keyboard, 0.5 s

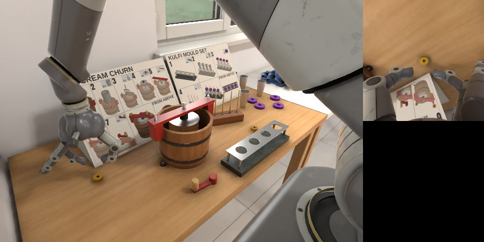R -263 428 470, 1 100 0, -99 1 -11, 42, tips 0 -34 158, 30 124 158, 0 31 160, -30 117 164. Camera 503, 0 52 85, 100 1 0

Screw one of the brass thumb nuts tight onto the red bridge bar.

> a3 f37 s1 q3 ring 0 3 -2
